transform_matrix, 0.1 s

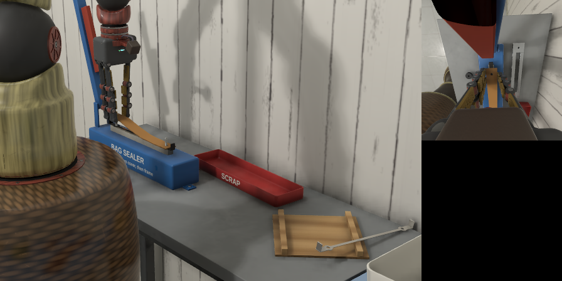R 394 425 113, 0 -1 -100, 99 13 0, 29. Camera -273 -989 576, 52 79 -33, 84 -55 0
matrix: -0.130 0.991 -0.002 0.394 0.991 0.130 -0.006 0.425 -0.006 -0.003 -1.000 0.113; gripper: 0.029

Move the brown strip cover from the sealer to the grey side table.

matrix: -0.131 0.991 -0.001 0.394 0.991 0.131 -0.005 0.425 -0.004 -0.001 -1.000 0.113; gripper: 0.038
